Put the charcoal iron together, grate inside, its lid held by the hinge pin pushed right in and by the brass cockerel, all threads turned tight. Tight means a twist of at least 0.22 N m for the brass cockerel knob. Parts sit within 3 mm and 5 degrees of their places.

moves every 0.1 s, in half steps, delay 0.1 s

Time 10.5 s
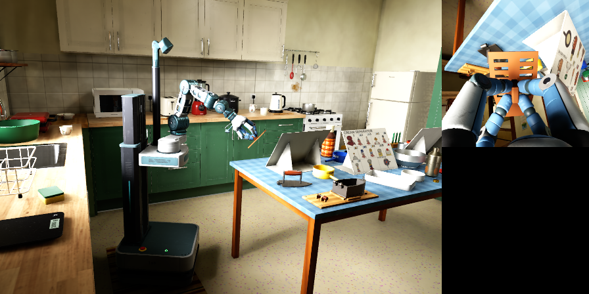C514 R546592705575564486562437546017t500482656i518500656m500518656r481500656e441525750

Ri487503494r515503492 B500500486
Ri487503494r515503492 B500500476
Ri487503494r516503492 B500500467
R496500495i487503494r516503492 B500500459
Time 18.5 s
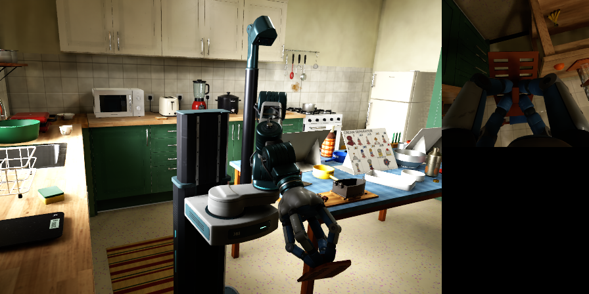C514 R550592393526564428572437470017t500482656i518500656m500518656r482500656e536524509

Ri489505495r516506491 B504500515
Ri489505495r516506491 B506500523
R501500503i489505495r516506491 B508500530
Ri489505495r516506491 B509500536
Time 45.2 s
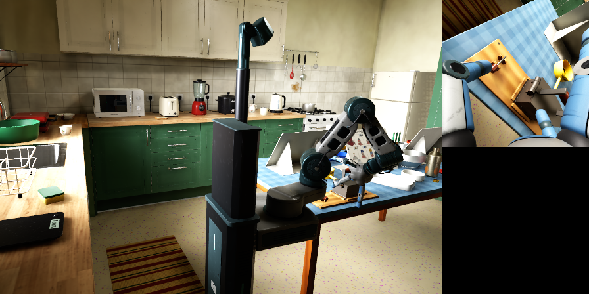C514 R642624593469563571589492546105t500440657i624500638m500565658r376500638e625529538

R466540490495506508500t500512500m500488500
R469534492496504507500t500512500m500488500
R480522494495502504500t500512500m500488500
R490510496t500512500m500488500
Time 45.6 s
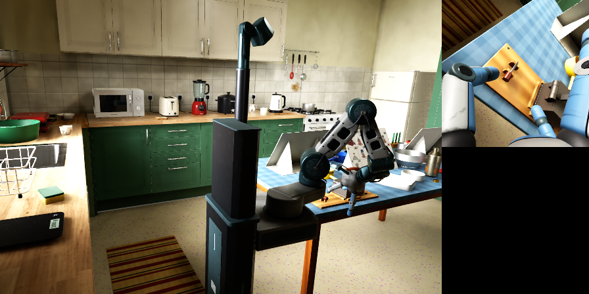C514 R635632591468564570591499542077t500455657i624500638m500551658r376500638e627530537

Rt500512500m500488500
Rt500505500m500487500
Rt500505500m500487500
Rt500503499m500496499
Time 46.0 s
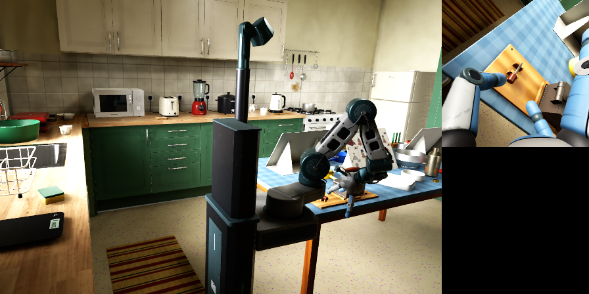C514 R634632591468564570591500542050t500467657i624500638m500536658r376500638e626530538

Rt500511497i497500503m500489496r504500504
Rt500503499i500500501m500494498r501500501
R496510507t500499501i501500499m500498501r499500499
R491528518500502500500t500501500i499500500m500496499r500500499
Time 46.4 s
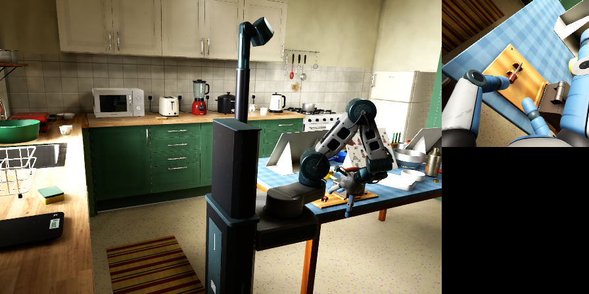C514 R634633591468564569591500542034t500474656i623500639m500527655r378500640e627531538

R486544529t500498501i501500499m500503501r499500499
R482552536500502500500m500502501r499500499
R480548535500502500500
R484534530
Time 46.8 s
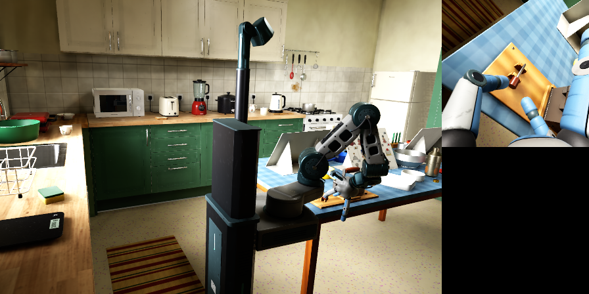C514 R631642598469564570591500541038t500471657i624500638m500529657r376500638e634537541

R491520518e504516517
R497508508
hold
hold
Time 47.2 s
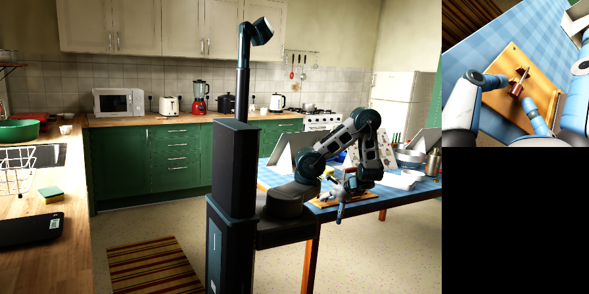C514 R629646601469564570591500541039t500471657i624500638m500529657r376500638e634539544

hold
Rt500511500m500488500
hold
Rt500512500m500488500
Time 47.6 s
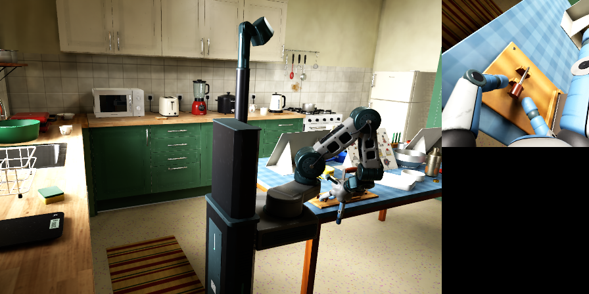C514 R629646601469564570591500540029t500476657i624500638m500525658r376500638e634539544

Rt500501499m500498499
Rt500506498i497500503m500491496r503500503
Rt500510495i493500506m500484492r507500506
Rt500514493m500480489
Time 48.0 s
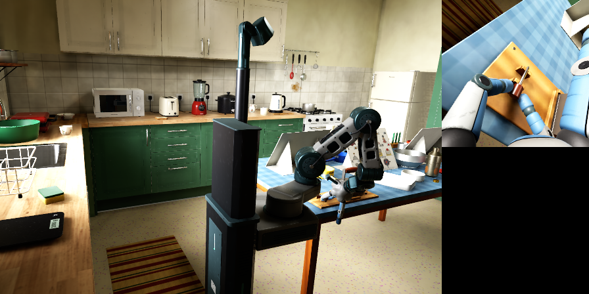C514 R629646601469564570591500540014t500483657i623500639m500516656r377500639e634539544

Ri493500506r507500506
R501488498i493500505r507500505
R504468493i493500505r507500505
R519456477i493500505r507500505
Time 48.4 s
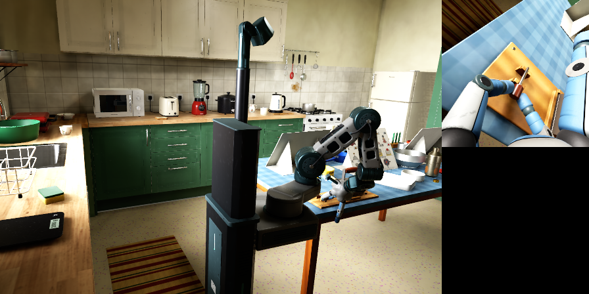C514 R629644601469564570591500540012t500484656i614500646m500516656r386500646e632536543

R545454455i493500505r507500505
R571460450502500501500i493500505r507500505
R591470465
R602482489503498502500t500511494i498500501r502500501
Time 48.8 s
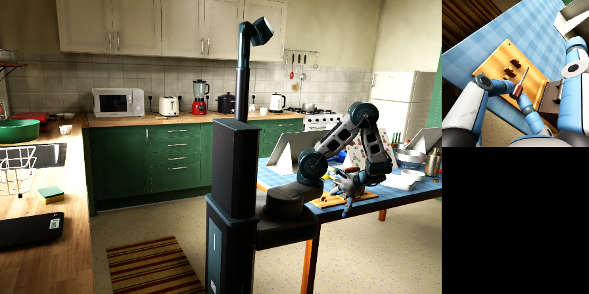C514 R641635592469564570592500540012t500484656i606500652m500516656r394500652e632534537

R605492510i502500499r499500499
R584500525
R543500537503500499500i500500499r501500500
R512500534i501500499r503500502
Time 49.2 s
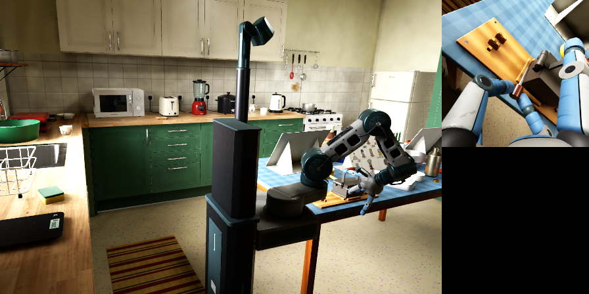C514 R660633595467563570591501541012t500484656i607500651m500516656r394500652e642542538

R501500517r504500502
Ri496500502r504500502
hold
hold
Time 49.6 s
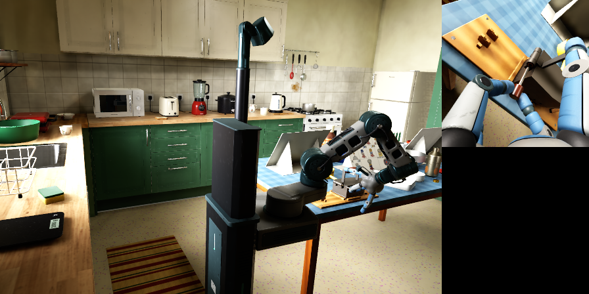C514 R660633598468563571591500541012t500484656i605500652m500516656r398500654e642542539

R499500502500502500500i495500502r503500501
R496500502500506500500
R494500506i495500502r503500501
R495500508498504499500
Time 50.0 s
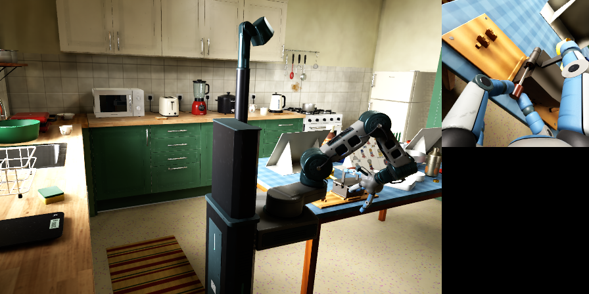C514 R660633598470563572592500539012t500484656i600500655m500516656r402500655e641541540

R496500510
R495498508
R497498505
R498500503
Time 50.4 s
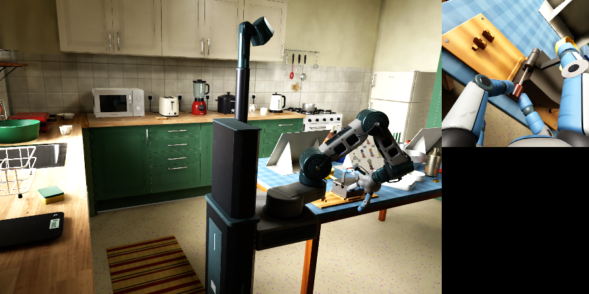C514 R659633600471563572593500538012t500484656i597500655m500516656r403500656e640540541

hold
R500500500
R500500500
R496500510
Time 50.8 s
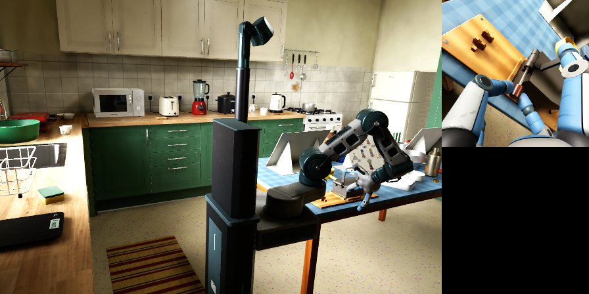C514 R659633601471563572593500538012t500484656i597500656m500516656r403500656e640540541

R490500520
R487500525
R491500522t500509496m500486493
R494500513t500503499m500495498
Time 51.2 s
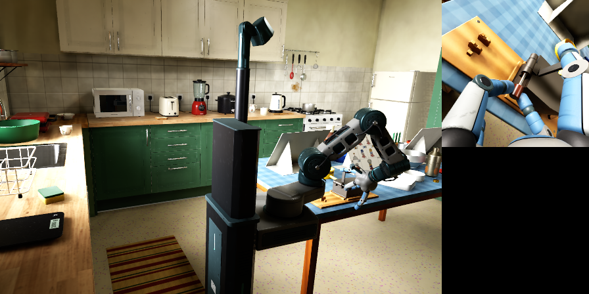C514 R657633605471563572593500538012t500484656i597500656m500516656r403500656e639540544

Rt500499500m500501500
Rt500497500m500503500
Rt500495500m500505500
Rt500489500i512500494m500511500r487500493
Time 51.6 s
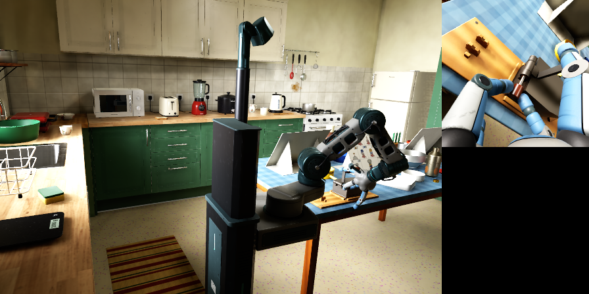C514 R656633606471563572593500538019t500481656i597500656m500519657r403500656e639540545

Rt500491501i518500490r485500492
Ri515500491r481500489
Ri514500490m500503501r484500489
Ri511500491r488500491
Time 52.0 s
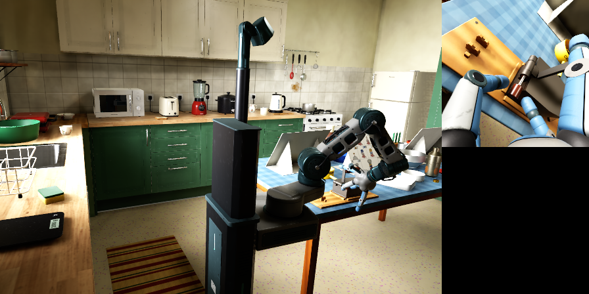C514 R656633606471563572593500538037t500472657i615500646m500528657r384500645e639540545

R502498497t500499500i509500493r493500494
R507498481r496500496
R511500464
R492500460i501500499
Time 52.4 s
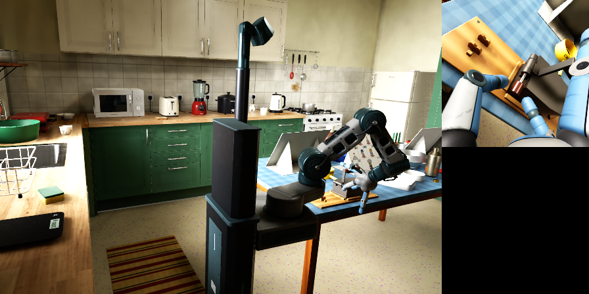C514 R657633602471563572593500538038t500471657i623500639m500529658r377500639e639540542

R470500469
R466500490
R476502508
R484502518
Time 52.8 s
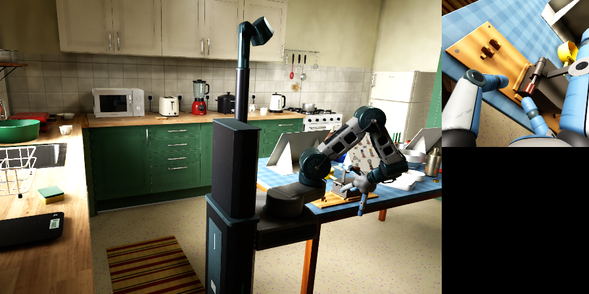C514 R652633599471563572593500538038t500471657i624500638m500529658r376500638e636537540

R486498522
R488496523
R491498522
R494500513
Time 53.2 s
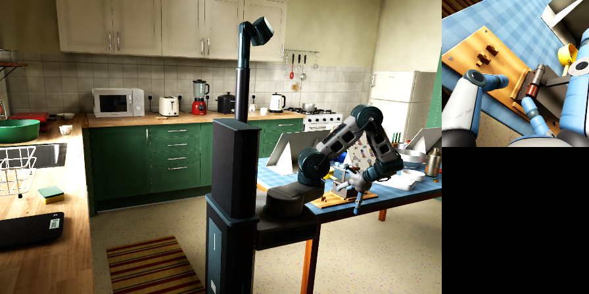C514 R649633603471563572593500538038t500471657i624500638m500528658r376500638e635537544

R497500505
hold
hold
hold
R502482482
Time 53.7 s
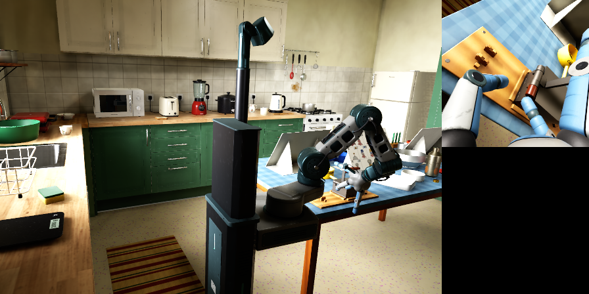C514 R649633604471563572593500537038t500471657i624500638m500528657r376500638e635537544

R507462462m500501500
R515444450498506489500
R517436451497512479500
R513436461495514473500
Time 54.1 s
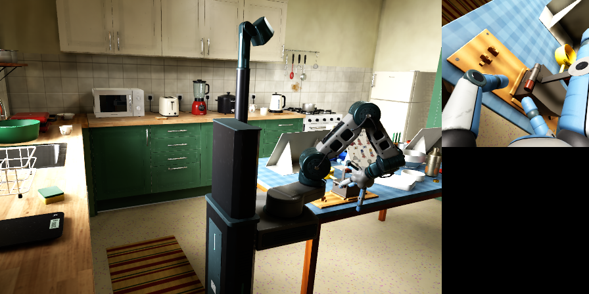C514 R651624596477566572594495535038t500471657i624500638m500529657r376500638e625528540

R514442466495514471500
R514448474492512471500
R513450475492510471500
R512452477492510471500
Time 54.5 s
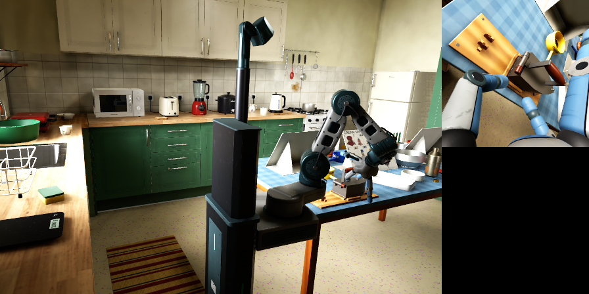C514 R655612589499572570594476526038t500471657i624500638m500529657r376500638e605521542

R512454477492510471500
R511456479490510470500e423496536
R514458478490510470500e426500543
R511458479490510470500e432504544
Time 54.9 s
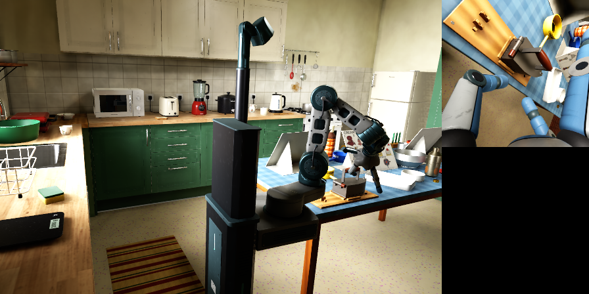C514 R658602584521574564588457521039t500471657i624500638m500529657r376500638e587519549

R511458479489510472500e436506545
R513456480488512471500e441506545
R514456478488512471500e443506545
R512456477488512471500e449508543
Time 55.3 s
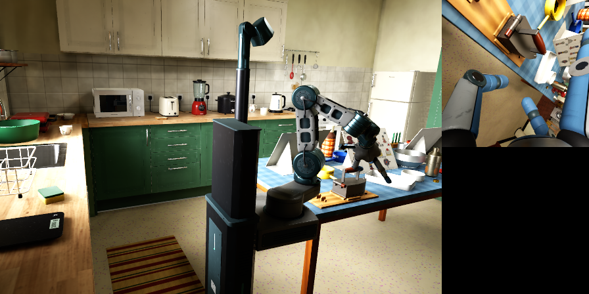C514 R662592579542572556578440519039t500471657i624500638m500529657r376500638e574520559

R512456477487510473500e453508541
R514452478487512473500e455508538
R516450475487512473500e454506535
R518446471485514474500e461508528
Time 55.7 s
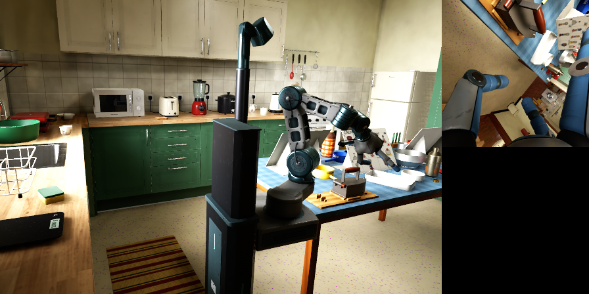C514 R665582573561566545566427519039t500471657i624500638m500529657r376500638e565522567

R516446470484514476500e463510524
R514450474487512480500
R513458480491510485500
R509476489
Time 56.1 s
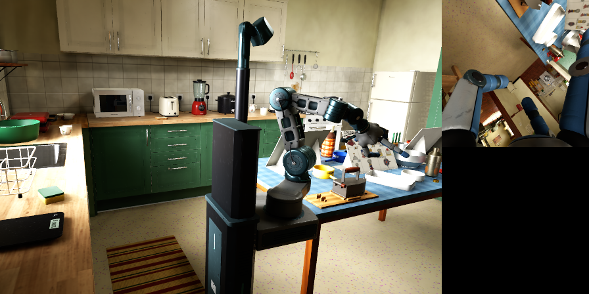C514 R669571567574559532555419521039t500471657i624500638m500529657r376500638e558524571

hold
R501500498
hold
hold
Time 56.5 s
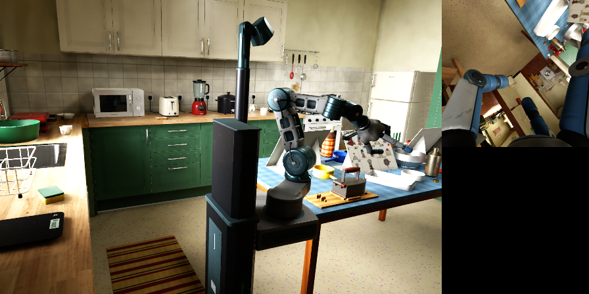C514 R670569566576558530554418521039t500471657i624500638m500529657r376500638e558524571

Rt500491503i496500503m500509503r504500503
Rt500471506i487500510m500530506r513500510
Rt500453504i477500516m500546504r523500516
Rt500447497i475500515m500554497r525500515
Rt500463494i481500510m500540494r519500510
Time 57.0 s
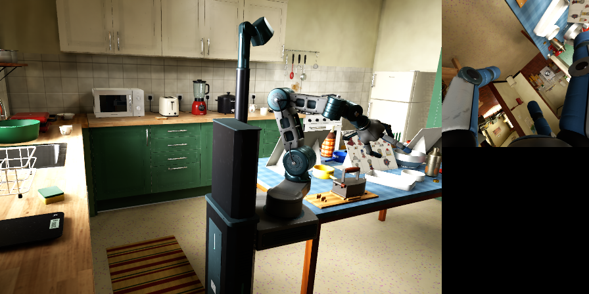C514 R670569566576558530554418521109t500434664i608500650m500562664r392500650e558524571

hold
hold
Ri498500501r502500501
hold
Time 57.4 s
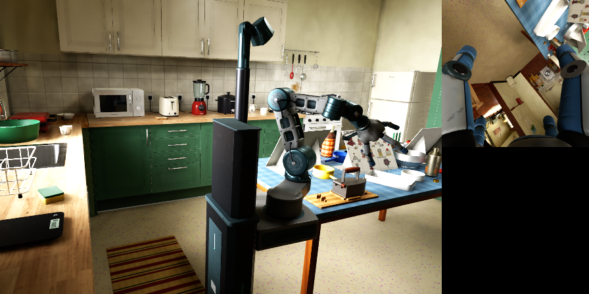C514 R670569566576558531554418521160t500407658i594500657m500593658r406500657e558524571

B500500503
B499500510
B498500518
B497500525
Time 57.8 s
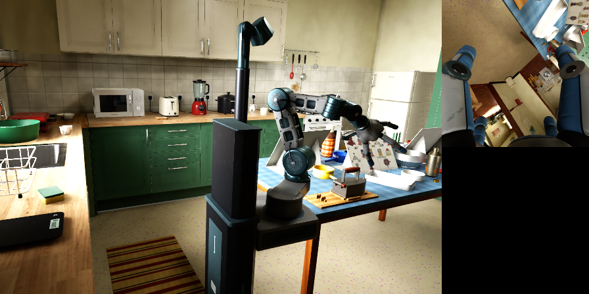C514 R668569569575558533553418523160t500407658i593500657m500593657r406500657e556524572

R499500502 B497500531
B496500537
B496500543
B495500548
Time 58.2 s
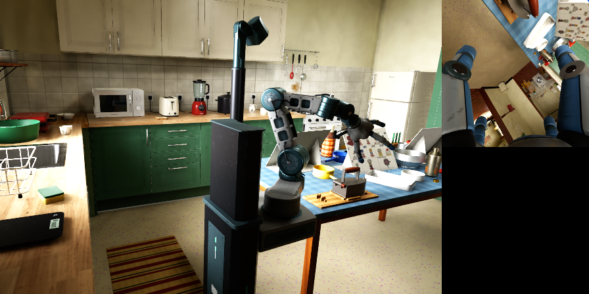C514 R659569582571558541550418529160t500407658i593500657m500593657r407500657e548524572

B494500554
B494500559
R497500501 B494500564
R499500502 B493500567
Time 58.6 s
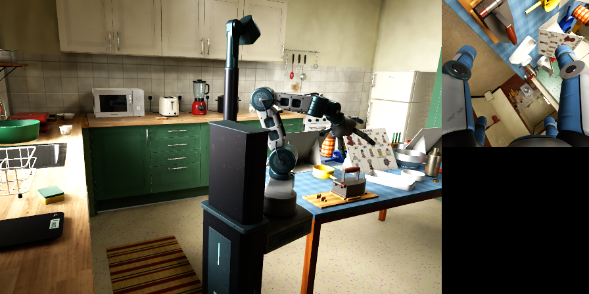C514 R643569601562558553544418537160t500407658i593500657m500593657r407500657e536524571

B492499571
B492499575
B492499578
B492499580
